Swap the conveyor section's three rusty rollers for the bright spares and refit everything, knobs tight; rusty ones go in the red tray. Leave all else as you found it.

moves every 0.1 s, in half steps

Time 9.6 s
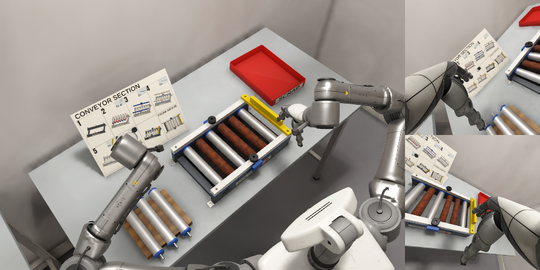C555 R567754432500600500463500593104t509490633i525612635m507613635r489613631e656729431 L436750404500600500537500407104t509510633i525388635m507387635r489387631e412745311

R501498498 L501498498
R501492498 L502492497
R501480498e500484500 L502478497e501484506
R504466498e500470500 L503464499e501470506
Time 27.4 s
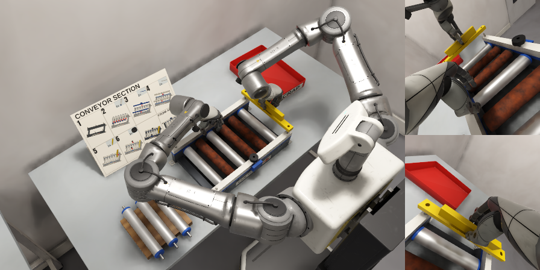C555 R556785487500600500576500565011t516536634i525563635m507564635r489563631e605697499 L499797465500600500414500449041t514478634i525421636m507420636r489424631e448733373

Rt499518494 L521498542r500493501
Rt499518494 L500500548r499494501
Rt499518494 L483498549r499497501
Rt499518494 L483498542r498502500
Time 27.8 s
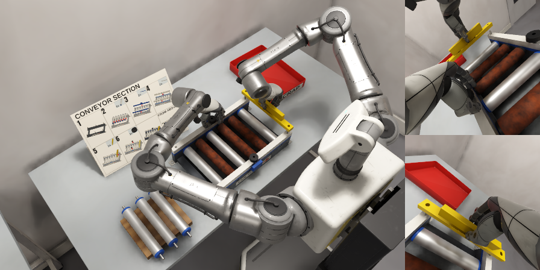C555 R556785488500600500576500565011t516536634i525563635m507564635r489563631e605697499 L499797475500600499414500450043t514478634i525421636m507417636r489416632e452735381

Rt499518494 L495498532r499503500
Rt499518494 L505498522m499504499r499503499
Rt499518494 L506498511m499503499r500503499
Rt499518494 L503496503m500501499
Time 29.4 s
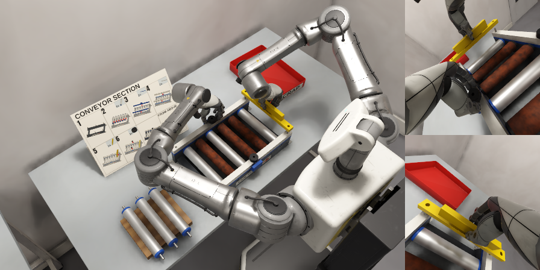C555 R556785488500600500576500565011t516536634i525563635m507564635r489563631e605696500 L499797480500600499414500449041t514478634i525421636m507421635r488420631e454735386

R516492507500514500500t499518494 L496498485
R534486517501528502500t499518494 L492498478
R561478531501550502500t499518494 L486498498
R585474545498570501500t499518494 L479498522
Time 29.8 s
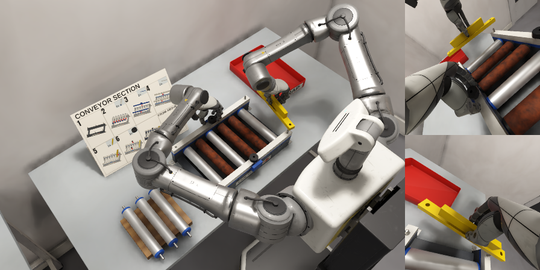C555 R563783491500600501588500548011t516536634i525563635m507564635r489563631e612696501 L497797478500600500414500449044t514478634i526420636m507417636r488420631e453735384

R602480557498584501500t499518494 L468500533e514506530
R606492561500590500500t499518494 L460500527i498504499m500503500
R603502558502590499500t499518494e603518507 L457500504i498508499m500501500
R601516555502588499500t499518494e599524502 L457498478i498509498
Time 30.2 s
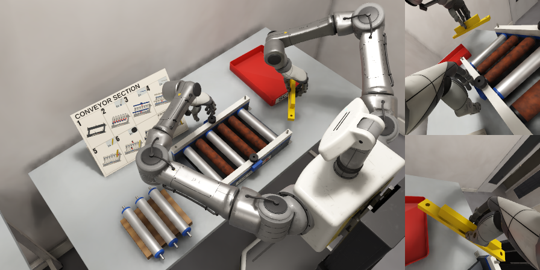C555 R587782506499600501598501478011t516536634i525563635m507564635r489563631e636699504 L489797483500600500414500449043t514478634i524416636m507422635r488420631e454736387

R589544544502576499500t499518494e581538505 L471496457i500509499m500499500
R576574537502564499500t499518494e557546508 L489496448
R562596530502550499500t499518494 L509498447i501503500
R551606526501542502500t499518494 L520500451i501498500
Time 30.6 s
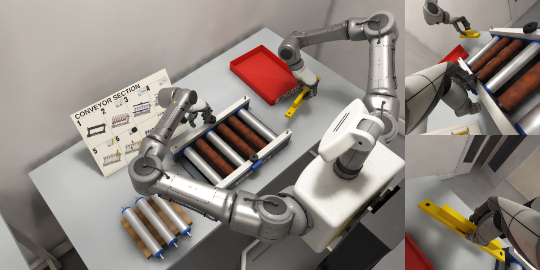C555 R603799514500600501578501438011t516536634i525563635m507564635r489563631e650708505 L487796473500600501414500448037t514478634i524426635m505424634r488420631e450735378

R539602520501534502500t499518494 L527504453i501496501
R531588516501528502500t499518494 L532506454i501496501
R519562508503516500500t498518494 L538506462m501492503e496496488
R508536501t498518494 L542504476m501493502e500496500
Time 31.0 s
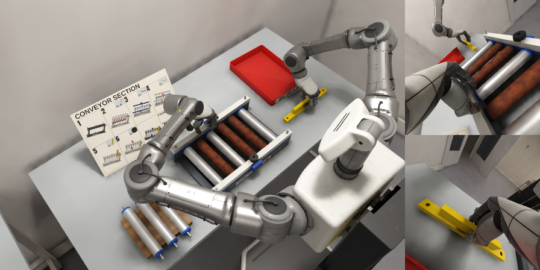C555 R608816517500600502566501425011t516536634i525563635m507564635r489563631e653718507 L494796465500600500414500449041t514478634i525422635m507420636r488426630e448734371

R502514499t498518494 L547502495i500499500m500499500r501494502e507498518
R499502498t498518494 L545502515r500492502e512500534
Rt498518494 L537502537m500502499r500490502
Rt498519494m499496499 L525500554m500501500r499490502
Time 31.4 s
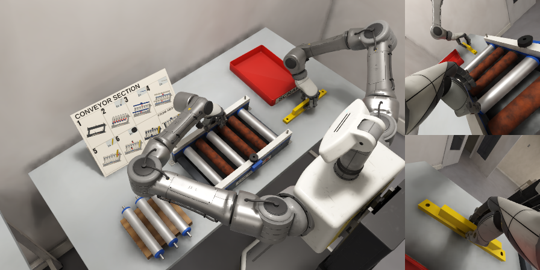C555 R608817517500600503566502425011t516536634i525563635m507564634r489563631e652719508 L502797470500600500414500449042t514478634i525421635m507420635r489418632e450733376

Rt498519494 L502498560m500501500
Rt498518494 L483498552r499501500
R500498497500500500500t498518493 L479498532r500504499
Rt498518493 L489498512
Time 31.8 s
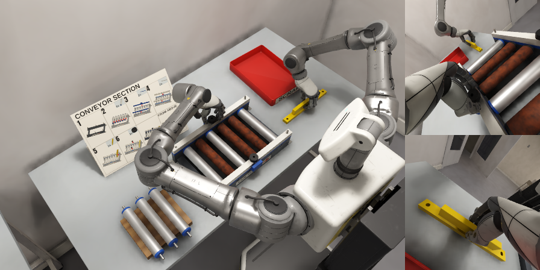C555 R608817518500600502567502425011t516536634i525563635m506564635r489563631e652719508 L500797479500600499414500449041t514478634i525421635m507421635r488418632e454735385

Rt498518493
Rt498518493
Rt498518494
Rt498518494
Rt498518494
Rt498518494
Rt498518494
Rt498518494 L497498497
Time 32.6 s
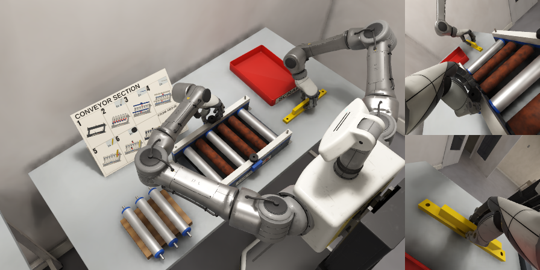C555 R608817518500600502567502425011t516536634i525563635m506564635r489563631e652719508 L499797480500600499414500449041t514478634i525421635m507421635r489420631e454735386

Rt498518494
Rt498518494
Rt498518494
Rt498518494m500496498
Rt497518494 L500498490
Rt497518493 L495498478
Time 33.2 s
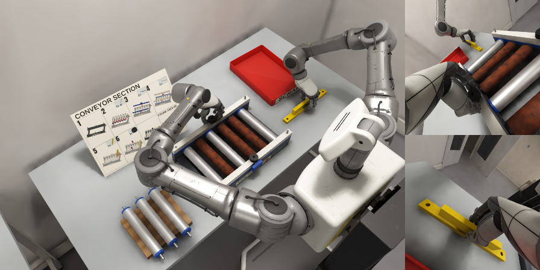C555 R608817518500600502567502425011t516536634i525563635m506564635r489563631e652719508 L499797479500600499414500449041t514478634i525421635m507421635r489420631e453735385

Rt497518494 L486498486
Rt497518494 L479498512
Rt497518494 L471500528e513504528
Rt497518494 L461500528m500504499
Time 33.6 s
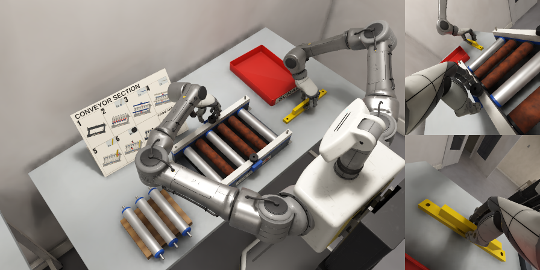C555 R608817517500600502567502425011t516536634i525563635m506563635r489563631e652719508 L495797482500600500414500449044t514478634i526415636m507420635r489420631e454736386

Rt497519494 L456500512i499506499m500501500
Rt497518494 L454500488i499508499
R499498496t497518494 L460498466i499510499
Rt497518493 L470500450i500511499
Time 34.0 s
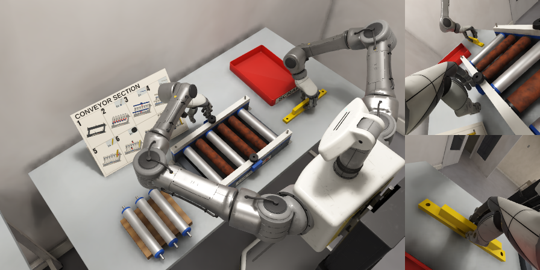C555 R608817518500600502567502425011t516536634i525563635m506564635r489563631e652719508 L486797479500600500414500449041t514478634i523422635m507421635r489420631e453736384

Rt497518494 L489500442
Rt497518494 L510498446i501501500e484492464
Rt497518494 L522498451i501497500e487488472
Rt497518494 L529500453i501496500
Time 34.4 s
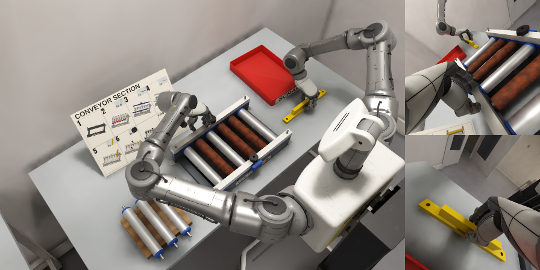C555 R608817517500600502567502425011t516536634i525563635m506564635r489563631e652719508 L488796468500600500414500449038t514478634i525423635m506425634r489420631e449734374

Rt497518494 L537500457m501494501
Rt497519494r501498500 L547500465
Rt497519494 L554500485m500499500
Rt497519493 L557498508
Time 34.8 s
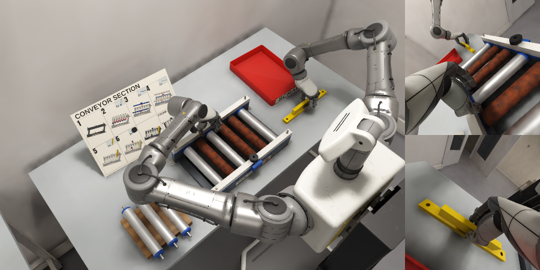C555 R608817517500600502567502425011t516536634i525563635m506564635r489563632e652719508 L498797464500600500414500449042t514478634i525421635m507420635r489420631e448733370

Rt496518493r500497499 L549498532e516500546
Rt496518493 L529498551m500501500
Rt496518494 L504498559
Rt496518494 L482498558
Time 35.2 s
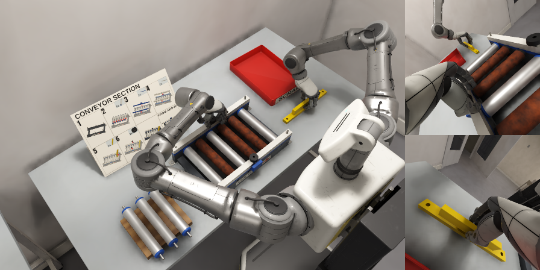C555 R608817517500600502567502425011t516536634i525563635m506563635r489563632e652719508 L502797475500600499414500449041t514478634i525421635m507421635r489420631e452734381

Rt496518494 L475498543
Rt496518494 L483498521
Rt496518494 L494498505
Rt496518494
Rt496519494
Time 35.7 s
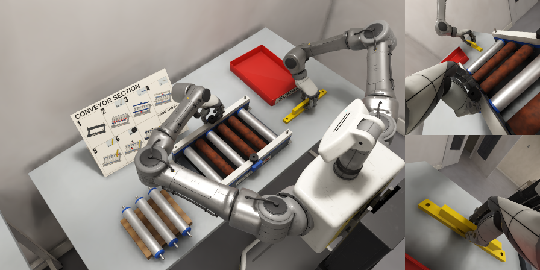C555 R608817517500600502567502425011t516536634i525563635m506563635r489563632e652719508 L499797480500600499414500449041t514478634i525421635m507421635r489420631e454736386

Rt496519494
Rt496519494
Rt496518494 Lt500497500i500502500m500503500r500503500
Rt496518493 Lt501496500i500503500m500505500r500505500
Rt496518493 Lm500505500
Rt496518494 Lt501496500i500503500m500505500r500505500
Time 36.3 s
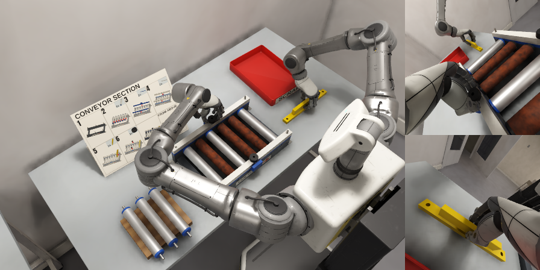C555 R608817517500600502567502425011t516536634i525563635m506563635r489563632e652719508 L499797480500600499414500449034t514475634i525424635m507425635r489425631e454736386

Rt496518494 Li500503501
Rt496518494 Lt500502501i500503501m499500500
Rt496519494 Lt500499500i500499500m500501499r500502500
Rt496519494 Lt501492499i499502499m500503499r500503500
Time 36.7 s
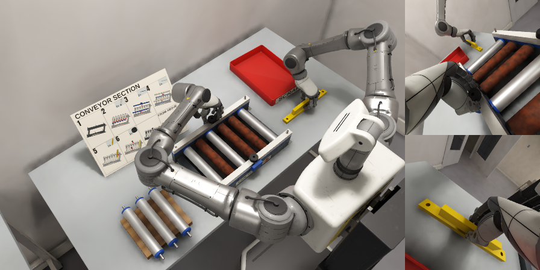C555 R608817517500600502567502425011t516536634i525563635m506563635r489563632e652719508 L499797480500600500414500449033t514475634i525426635m506426635r489428631e454736386

Rt496519494 Lt501483496i499506498m500506498
Rt496518494 Lt502480495i499509498m500507498
Rt496518494 L500498497500490500500t501482495m500508498
Rt496518494 L500498497500470500500t500488497i499506499r500502500e494484489
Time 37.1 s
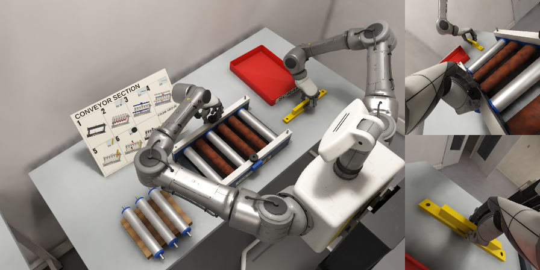C555 R608817517500600502567502425011t516536634i525563635m506564635r489563632e652719508 L499797480500600499417500444029t515472634i525427635m507426636r489430631e453735385

Rt496518494 L499498498500448500500t500488497
Rt496518494 L499498496501428502500t500487497i499507499
Rt496518494 L499498496501418502500t501484496i499508498m499509497e489494473
Rt496519493 L502500496502414499500t501482495i499510497
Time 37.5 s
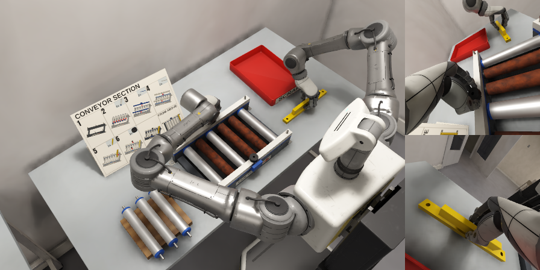C555 R608817517500600502567502425011t516536634i525563635m506563635r489563632e652719508 L499797480500600498457498410029t515472634i524427635m506426636r489432631e451730379

Rt496519493 L502500496502410499500t501483495i499509497
Rt496518494 L500498497503408500500t501484496m500509497
Rt496518494 L500498497503408500500t500484496
Rt496518494 L500498497501408502500t500483496
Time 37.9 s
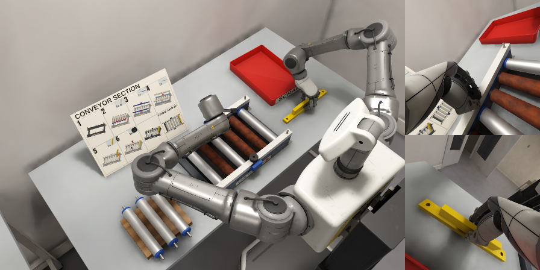C555 R608817517500600502567502425011t516536634i525563635m506564635r489563632e652719508 L499796480502600500522499402028t515471634i524427635m506426636r489432631e451738380

Rt496518494 L500500497500408503500t500483496e529522559
Rt496518494 L500500497500408503500t500484496
Rt496518494 L500498497500410503500t500485496i499508498e543514573
Rt496518494 L500498497498410501500t500486496i500507498e550506578
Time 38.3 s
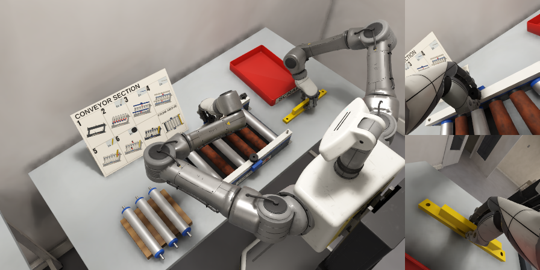C555 R608817517500600502567502425011t516536634i525563635m506564635r489563632e652719508 L499796480502600501578500437029t515472634i525427635m506426636r489432631e458742393

Rt496518493 L500496497497410503500t500486496m500508497e554474580
Rt496518493e491502502 L502494496497408503500t500486496e558438579
Rt496518493 L502490496497416503500t500485496e555422566
Rt496518494 L499488496497434503500t500483495i498508498m500509497e553426553
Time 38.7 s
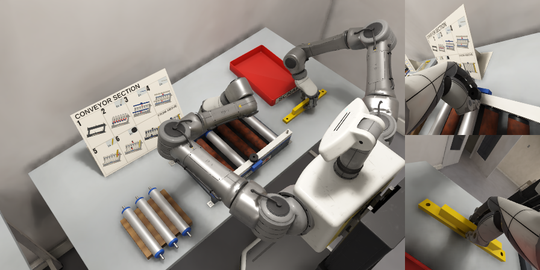C555 R608817518500600502567502425011t516536634i525563635m506563634r489563632e652719508 L499796480501600501600499495028t515472634i525428635m506427635r489432631e469732407

Rt495518494 L499492496497456503500t500482495e538448534
Rt495519494m500497499 L499494496498478501500t500481495i499509498m500510497e523468520
Rt496519494 Lt500482495
Rt495519493 Lt500482495e507492505
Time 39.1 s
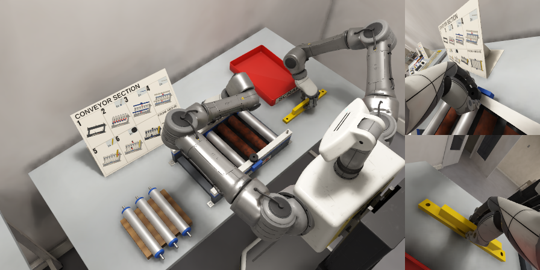C555 R608817517500600502567502425011t516536634i525563635m506564635r489563632e652719508 L499795480500600501600500510028t515472634i525428635m506427636r489432631e474724412

Rt495519493 Lt500482495
Rt495519493 Lt500483496
Rt495519494 Lt499483496i498508498m500509497
Rt497510497i499495498m500498499r500498499 L500492497t499484496
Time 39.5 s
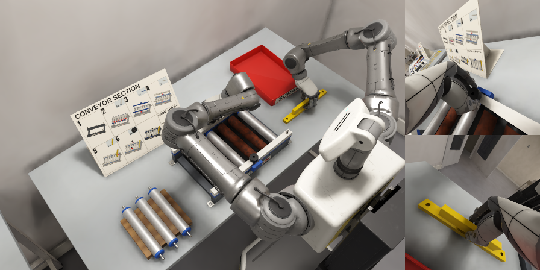C555 R608817517500600502567502425011t516536634i525563635m506564635r489563632e652719508 L499795480500600500600500509028t515472634i525428635m506427636r489432631e474723412

Rt500501500i500499500m500499500r500499500 L500484497t499484496i499507498e508480504
Rt500499500i500501500m500501500r500501500 L492476509500508500500t499485496m500508497e508464501
R500496497 L479470532500522500500t499487497i500505499e506466498
R500490497i500501500m500502500r500502500 L462470558500540500500t499487497e501478494
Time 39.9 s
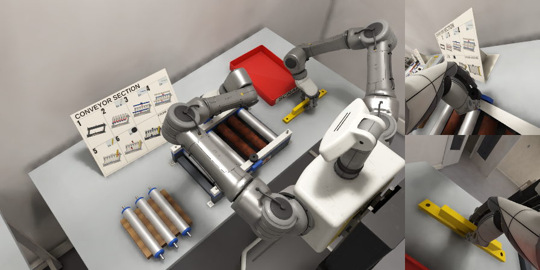C555 R608817517500600502567502425015t516534634i525565635m506565635r489564632e652719508 L496790485500600500600500498029t515472634i525428635m506427636r489432631e475717412

R499476498t500500499i500501500r500502500 L449474580502556499500t499486497i499506499
R495458497500496500500t499496499i500504500m500505500r500505500 L440482592502564499500t499486497
R489440496500488500500t499492500i500509500m500509500r500511500 L437496594503566500500t499486497
R475426494502470499500t498490500i500512500m500511500r500511500 L440522589503564500500t499487497i499505499
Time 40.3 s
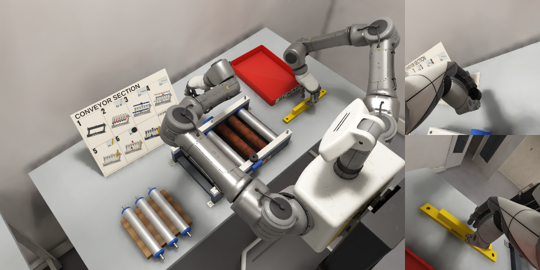C555 R607809517499600502570502428023t515530634i525569635m506570635r489569632e653715506 L486788502501600498591499460029t515472634i525428635m506427635r489432631e474718410

R450420492502442496500r500509500e449456500 L449556577504554499500t499488497i499504499m500507498
R430422489502420496500e424452502 L458584559506544501500t498489497
R424430489503412497500e425456499 L467602545506534501500t498490498i500503499
R426442488503410497500r499501500e429458495 L475604533506526501500t498490498
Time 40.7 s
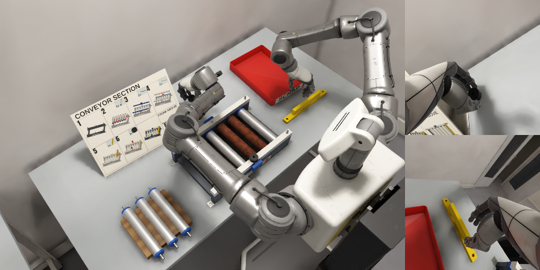C555 R593792516499600504598502480038t514523634i525578635m506577635r489578632e643705506 L476807517501600498571498430029t515473634i525428635m506427636r489432631e474731413

R429456488505412496500 L484594525506520501500t498489498i499504499
R427468489506412498500 L488574517503514500500t498488497
R427484489506412501500 L495550507t498488497i499504499
R427492489504412502500 L499528498503502500500t498488497
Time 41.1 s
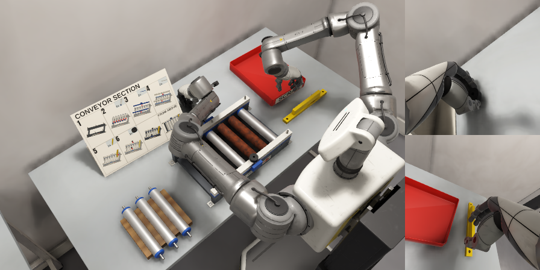C555 R577787514497600506589501545039t514523634i525578635m506578635r488579632e631698504 L474821521501600499565499424029t515473634i525428635m506427636r489432631e478743416

R429496488504412502500e467482491 Lt498488497
R427498489504412502500e478484492 Lt498488497
R427498489504412505500e491490495 Lt498488497
R428502491504412505500e502496499 Lt498488497
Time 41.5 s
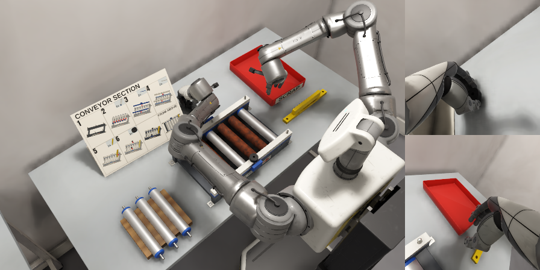C555 R561787513492600504544500590039t514523634i525578635m506578635r488579632e627694502 L474821521500600500565500424029t515473634i525428635m506427636r489432631e477745415

R431508491502412506500e508502501 Lt498488497
R428514491502412506500 L500500497t498488497
R428520491501410507500 Lt498488497i500505499
R430528492499412506500 Lt498487497
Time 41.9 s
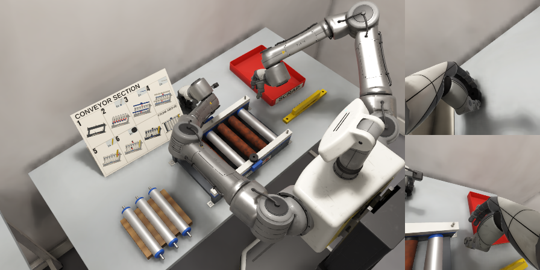C555 R546791511489599499479499598039t514523634i525578635m506578635r488579632e629696503 L474822521500600500565500424029t515473634i525428635m506427636r489432631e477745415

R434532494498416507500 L500498497t498487497
R442530495498428507500e503528510 Lt498487497
R461520496498450507500 Lt498488497
R476510496499472506500 Lt498488497i499504499
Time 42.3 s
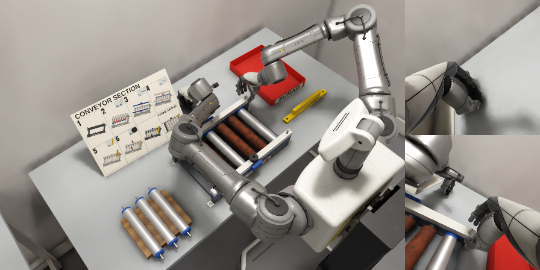C555 R535796510489599493438499578039t514523634i525578635m506578635r488579632e630700505 L474822521500600500565500424029t515473634i525428635m506427636r489432631e477745415

R490504498498488504500 Lt498488497
R497502497 Lt498488497
Lt498488497
Lt498488497
Lt498488497m500508497
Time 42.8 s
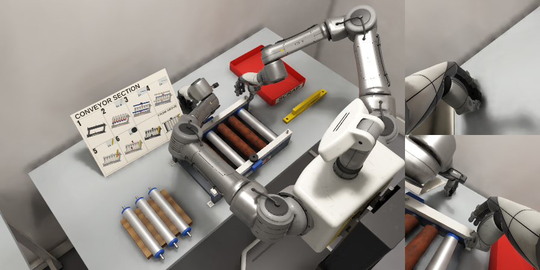C555 R534797510488599491435499576039t514523634i525578635m506578635r488579632e631701505 L474822521500600500565500424029t515473634i525428635m506427636r489432631e477745415

Lt498488497
Lt499493499i500503500m500504499
Lt500499500i500501500m500501500
L500496497t500501500i500499500m500499500r500499500
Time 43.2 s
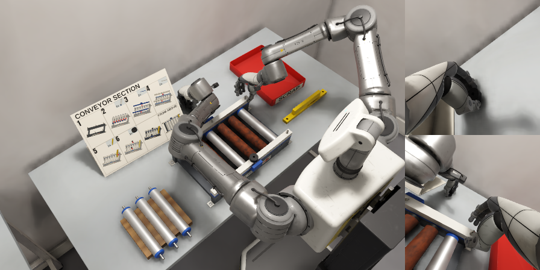C555 R534797510488599491436499577039t514523634i525578635m506578635r488579632e631701505 L474821521500600500565500424030t515474634i525428635m506427636r489432631e477745415

Lm500499500
Li500498500m500499500r500498500
Lt500501500m500499500r500498500
Lt499504500i500496500m500495500r500495500
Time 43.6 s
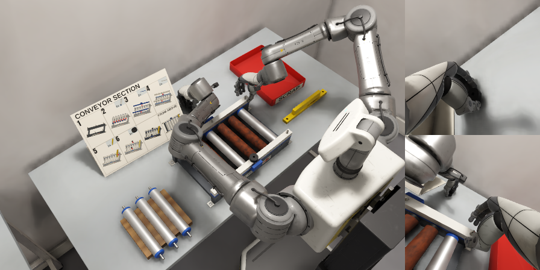C555 R534797510488599491436499577039t514523634i525578635m506578635r488579632e631702505 L474821521500600500565500424033t514475634i525426635m506425636r489430631e477745415

Lt499508500i500492500m500491500r500489500
Lt499506500m500493500r500488500
Lt500503500m500496499
hold
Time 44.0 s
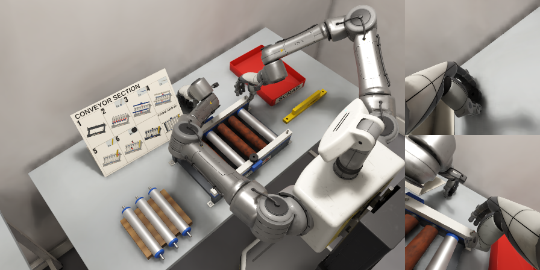C555 R534797510488599491436499577039t514523634i525578635m506578635r488579632e631701505 L474821521500600500565500424047t513481634i525418635m506417636r489418631e477745415

hold
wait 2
L499490496
L499478496
L502460496
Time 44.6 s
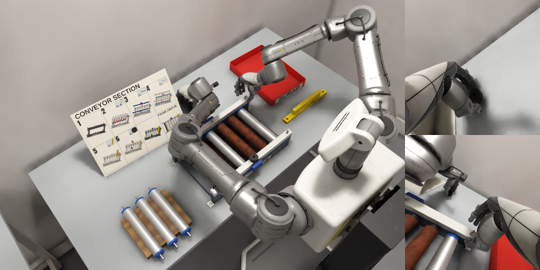C555 R534797510488599491436499577039t514523634i525578635m506578635r488579632e631701505 L474819521500600500565500424048t513481634i525418635m506417635r489417631e477744415

L505442493e496464498
L511424481e485448491
L521410462501500502500e472440474
Re494504502 L535408444501500502500m500501500e467436462
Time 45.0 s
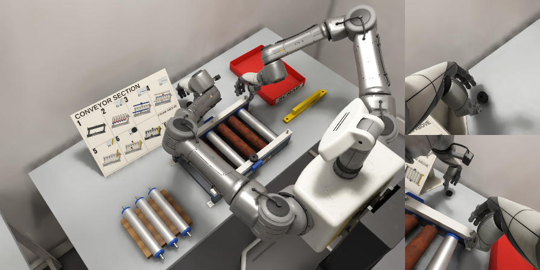C555 R534797510488599491436499577039t514523634i525578635m506578635r488579632e630701506 L476805517500600501565501424048t513481634i525418635m506417635r489417631e472733411

L545418425501500502500e465436456
L554446411501500502500e464456452
L560468403503500503500e467468452
L564498400501500502500e472490461
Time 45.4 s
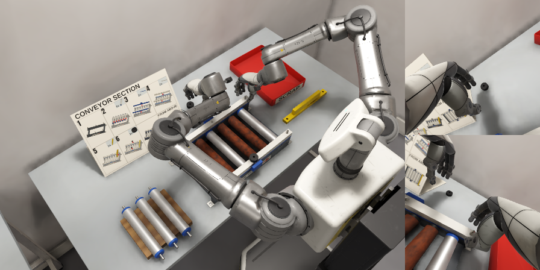C555 R534797510488599491436499577039t514523634i525578635m506578635r488579632e631702505 L487792500497600505565505424047t513481634i525418635m506418635r489417631e464722400

L560518403500500500500e478502469
L550522419500500500500
L536520443498500501500
L522512467
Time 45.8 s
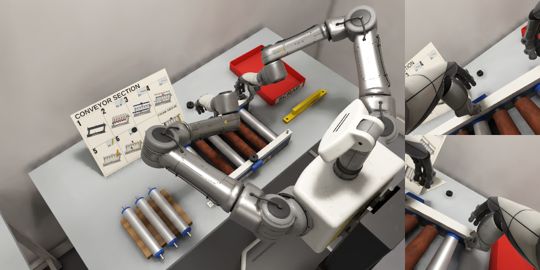C555 R534797510488599491436499577039t514523634i525578635m506578635r488579632e631702505 L497795485496600506565507424047t513481634i525418635m506418635r489417631e460723395

L510508484
L503504495
hold
hold
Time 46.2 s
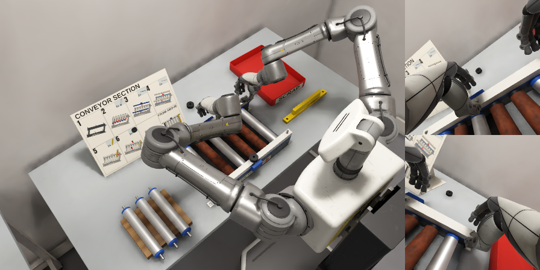C555 R534797510488599491436499577039t514523634i525578635m506578635r488579632e631702505 L498797482496600505565507424047t513481634i525418635m506418635r489417631e460723395

L502498496
hold
R500504497 L500504497
R500516497503498500500 L500518497501502502500
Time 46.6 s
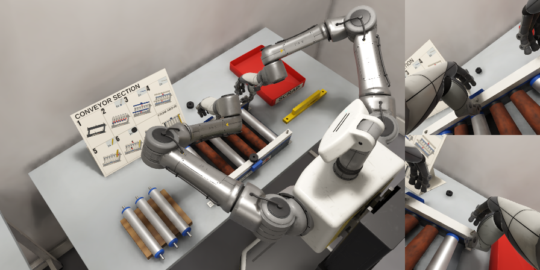C555 R534798510488599492436499576039t514523634i525578635m506578635r488579632e631702505 L499798482496600505565507424047t513481634i525418635m506418635r489417631e460724395

R499530498 L502532496
R499540498 L500540497
R500542497 L500542500
R500536497 L500538497e503528507
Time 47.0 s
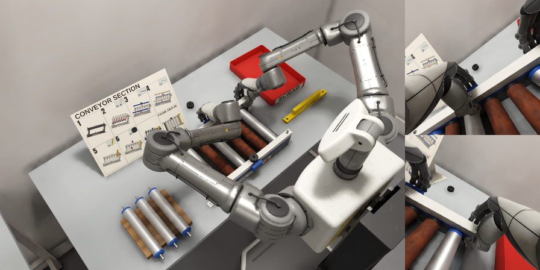C555 R534806510488599492435498576039t514523634i525578635m506578635r488579632e628707507 L499807482495600505564507424047t513481634i525418635m506418635r489417631e460730396

R500524497 L502526496e501516504
hold
hold
hold
R500498497
